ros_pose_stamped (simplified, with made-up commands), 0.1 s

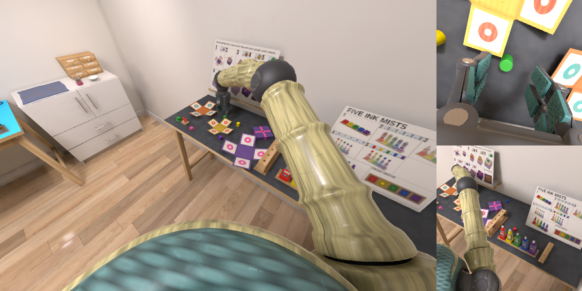R 973 154 58, 13 -6 -99, 45 89 0, 63. Camera 129 17 622, 67 14 -73, 21 -98 0
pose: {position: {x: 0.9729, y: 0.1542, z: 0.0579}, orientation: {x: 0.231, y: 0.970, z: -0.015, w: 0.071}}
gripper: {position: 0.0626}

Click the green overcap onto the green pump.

pose: {position: {x: 0.9731, y: 0.1542, z: 0.0565}, orientation: {x: 0.202, y: 0.977, z: -0.013, w: 0.071}}
gripper: {position: 0.0318}
